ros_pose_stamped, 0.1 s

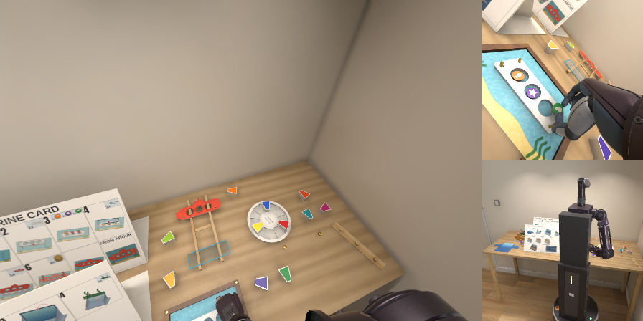R 178 16 33, 0 -1 -100, 93 37 0, 7, tips 14 25 91, 15 52 92, 5 37 55, -8 36 48, -18 34 44. Base. Camera 128 -18 724, 68 -14 -71, -21 -98 0
pose: {position: {x: 0.1780, y: 0.0157, z: 0.0325}, orientation: {x: 0.560, y: 0.828, z: -0.001, w: 0.003}}
gripper: {position: 0.0074}
thumb: {thumb_x: 0.0145, thumb_y: 0.0246, thumb_z: 0.0913}
index: {index_x: 0.0148, index_y: 0.0522, index_z: 0.0917}
middle: {middle_x: 0.0055, middle_y: 0.0370, middle_z: 0.0547}
ring: {ring_x: -0.0082, ring_y: 0.0357, ring_z: 0.0482}
little: {little_x: -0.0180, little_y: 0.0342, little_z: 0.0443}
base: {forward: 0.0000, left: 0.0000, turn_left: 0.000}

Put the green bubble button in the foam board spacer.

pose: {position: {x: 0.1766, y: 0.0265, z: 0.0125}, orientation: {x: 0.551, y: 0.834, z: -0.001, w: 0.003}}
gripper: {position: 0.0000}
thumb: {thumb_x: 0.0149, thumb_y: 0.0291, thumb_z: 0.0893}
index: {index_x: 0.0151, index_y: 0.0476, index_z: 0.0896}
middle: {middle_x: 0.0054, middle_y: 0.0370, middle_z: 0.0547}
ring: {ring_x: -0.0082, ring_y: 0.0358, ring_z: 0.0479}
little: {little_x: -0.0178, little_y: 0.0342, little_z: 0.0444}
base: {forward: -0.0001, left: 0.0000, turn_left: 0.000}
